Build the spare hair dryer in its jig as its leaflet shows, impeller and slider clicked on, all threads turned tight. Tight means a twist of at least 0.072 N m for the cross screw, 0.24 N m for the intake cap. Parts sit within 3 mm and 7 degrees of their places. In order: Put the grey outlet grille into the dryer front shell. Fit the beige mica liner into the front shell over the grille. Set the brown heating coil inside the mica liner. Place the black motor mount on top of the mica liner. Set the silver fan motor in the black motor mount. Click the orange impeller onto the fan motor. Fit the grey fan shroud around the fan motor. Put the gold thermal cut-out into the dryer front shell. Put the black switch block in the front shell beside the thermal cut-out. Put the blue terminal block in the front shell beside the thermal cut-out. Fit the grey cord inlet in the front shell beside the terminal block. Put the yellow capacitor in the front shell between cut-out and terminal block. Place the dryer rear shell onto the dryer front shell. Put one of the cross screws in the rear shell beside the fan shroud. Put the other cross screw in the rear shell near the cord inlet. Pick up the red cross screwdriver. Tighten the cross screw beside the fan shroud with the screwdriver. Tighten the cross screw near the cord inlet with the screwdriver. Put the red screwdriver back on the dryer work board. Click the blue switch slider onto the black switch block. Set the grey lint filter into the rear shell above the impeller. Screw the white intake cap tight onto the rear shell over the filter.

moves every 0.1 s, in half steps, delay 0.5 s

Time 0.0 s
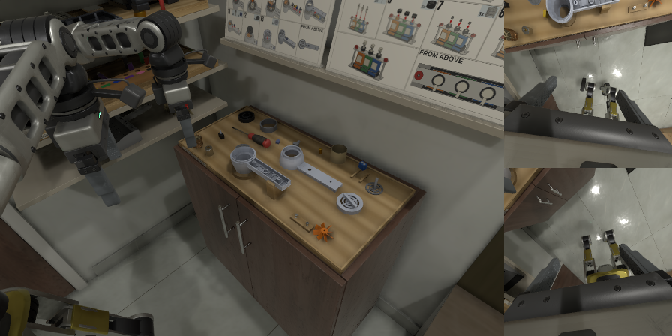C542 R434583337500600500530500405110e441541267 L454596388500600500531500405110e387553411

hold
R500504500 L500504500
R500516500e500516500 L500516500e500516500
R500530500e500532500 L500530500e500532500
R500544500e500542500 L500544502e500542500
R500552500e502546500 L500552500e500546502
R500552500e502546500 L500552500e500548502
R502546500e502546500 L500546500e500546502
R500542500e500542500 L500542500e500542500
R500540500e500542500 L500540500e500540500
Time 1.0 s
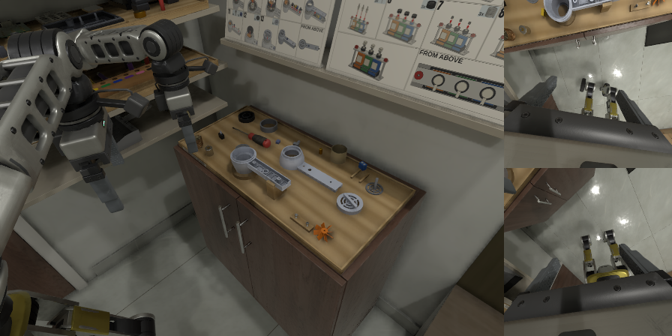C542 R434589337500600500531500405110e441546267 L454602388500600500531500405110e387558411

R500540500e500540500 L500540500e500540500
R500540500e500540500 L500540500e500540500
R500538500e500540500 L500540500e500540500
R500536500e498540500 L500538500e500540500
R500530500e496538500 L500530500e500536496
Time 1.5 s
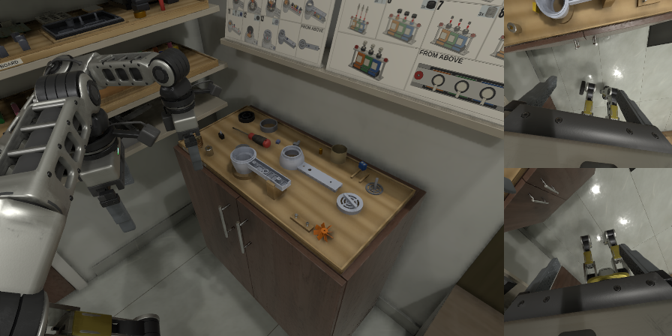C542 R434602337500600500531500405110e442558267 L454615388500600500531500405110e387570412

R500518500e496524500 L500516500e500524496
hold
hold
hold
L500502500
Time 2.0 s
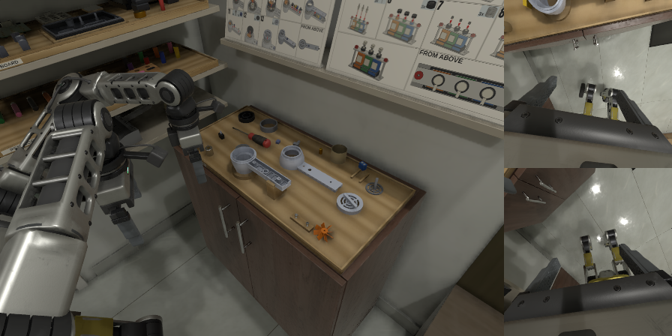C542 R434612337500600500530500405110e442569267 L454625388500600500531500405110e387581411

hold
B500500497
B500500488
B500500477
R500500498 L502500498 B500500465
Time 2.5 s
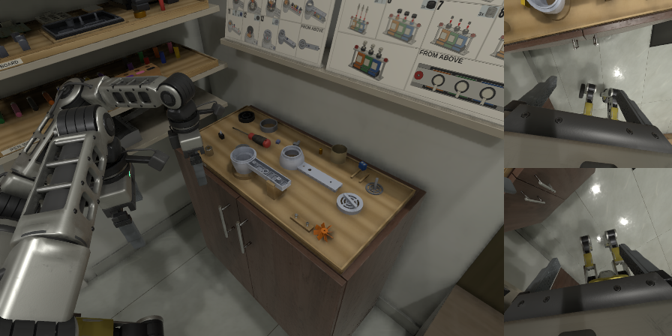C542 R434612337500600500530500405110e441570267 L454625388500600500531500405110e387582411

B500500454
B500500445
R502500498 L500500498 B500500437
B500500430
L500500498 B500500425
B500500422
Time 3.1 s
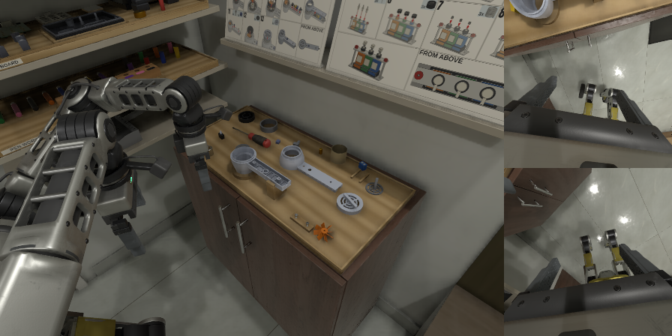C542 R437612331500600500523500403110e438570258 L461625380500600500523500403110e398582408

B500500421
B500500422
B500500425
B500500429
B500500435
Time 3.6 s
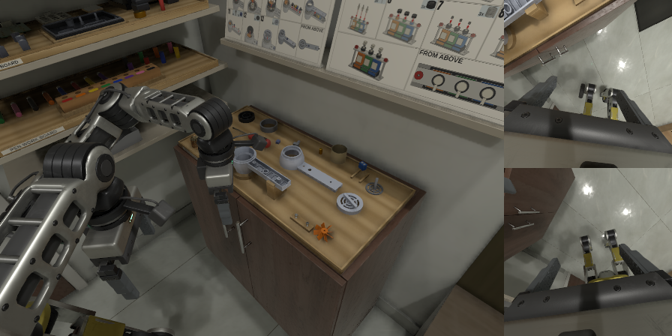C542 R443612310500600500498500400110e424570239 L478625351500600500498500400110e425582393

B500500442
B500500451
B500500461
R500500502 B500500472
L500500502 B500500484
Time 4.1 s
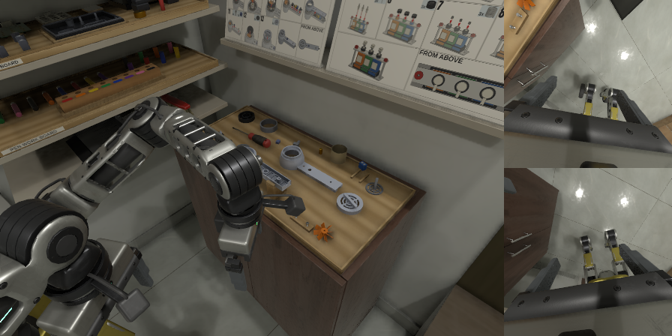C542 R442612286500600500470500405110e406570223 L488625316500600500470500405110e448582371

L500500504 B500500496
R500500502 B503500505
B506500513
B510500521
B513500528
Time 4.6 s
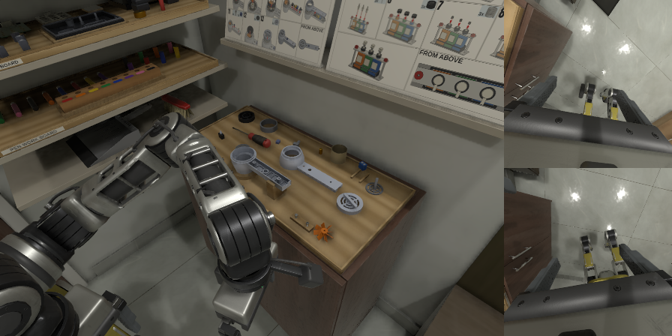C542 R440612273500600500456500410110e395570217 L489625296500600500456500410110e457582359

L502502502 B517501535
B520501542
R502500502 B523501548
B526501554
B529502560
